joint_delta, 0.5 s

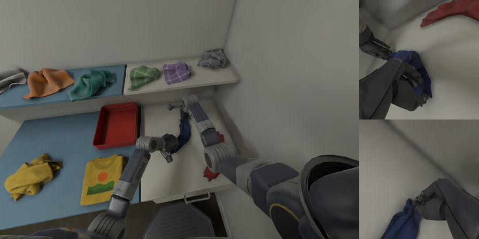R joints -7 44 0 41 -4 -57 9, 651 -137 788, -17 0 -99, 99 0 -17, 0, tips 15 47 123, 23 55 127, 2 48 126, -12 47 121, -27 49 109. L joints -11 12 -15 79 23 -57 -34, 454 -34 775, 1 -2 -100, -59 81 -2, 22, tips 15 -28 124, 21 -65 125, 4 -65 125, -13 -66 122, -28 -68 109. Torso joints 636. Base. Head -10 52. Camera 112 -18 1490, 60 -10 -79, -17 -98 0

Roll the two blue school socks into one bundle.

R500501500499500500500500t507537476i495473487m504488493r500500500l500501500 L502497501499500501497491t500495500i501505500m500506500r500509500l500508500
